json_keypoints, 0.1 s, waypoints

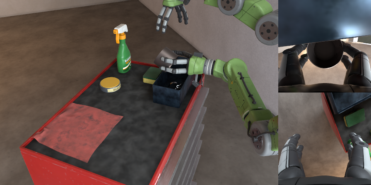R 622 -452 1155, 0 0 -100, 42 91 0, 126, tips 18 -74 147, 18 74 147, -18 74 147, -18 -74 147. L 562 -216 1103, 100 -1 -1, 1 99 16, 71, tips 19 45 147, 18 -42 147, -18 -42 147, -18 44 147. Camera 257 683 1606, 36 -74 -57, -91 -41 -4
{"right": {"points": [622.4, -452.0, 1274.9, 591.6, -518.2, 1154.8, 653.3, -385.7, 1154.9], "thumb": [18.4, -73.8, 146.7], "index": [18.4, 73.6, 146.7], "middle": [-18.4, 73.7, 146.7], "ring": [-18.4, -73.7, 146.7]}, "left": {"points": [442.3, -214.3, 1104.3, 562.9, -170.8, 1110.6, 561.7, -260.8, 1095.8], "thumb": [18.5, 45.3, 146.8], "index": [18.4, -42.0, 146.8], "middle": [-18.4, -42.5, 146.7], "ring": [-18.4, 43.7, 146.8]}}

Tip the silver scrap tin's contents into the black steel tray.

{"right": {"points": [622.8, -452.0, 1274.1, 592.1, -518.5, 1154.2, 653.7, -386.0, 1154.0]}, "left": {"points": [441.9, -216.7, 1098.9, 561.5, -177.9, 1108.3, 562.2, -254.1, 1097.7], "thumb": [18.4, 37.4, 146.6], "index": [18.4, -28.0, 145.6], "middle": [-18.4, -28.5, 145.6], "ring": [-18.4, 29.4, 145.7]}}
